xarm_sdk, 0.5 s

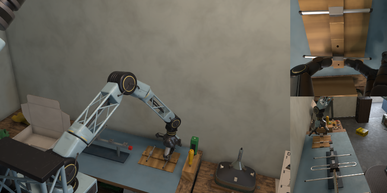R 775 -251 826, 2 0 -100, 100 2 2, 34, tips 0 -30 158, 30 124 157, 0 27 161, -30 123 159. Camera -643 -759 2048, 79 39 -47, 45 -89 2
arm.set_servo_cartesian([775.3, -251.2, 826.3, 178.6, -0.1, 91.2])
arm.set_gripper_position(189)
arm.move_thumb(0.0, -29.9, 157.8)
arm.move_index(30.3, 124.4, 157.0)
arm.move_middle(0.0, 27.3, 160.6)
arm.move_ring(-30.3, 123.0, 158.6)

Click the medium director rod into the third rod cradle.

arm.set_servo_cartesian([776.1, -251.3, 813.7, 178.6, -0.1, 91.1])
arm.set_gripper_position(192)
arm.move_thumb(0.0, -29.9, 157.9)
arm.move_index(30.3, 124.7, 156.7)
arm.move_middle(0.0, 27.4, 160.5)
arm.move_ring(-30.3, 125.5, 156.1)
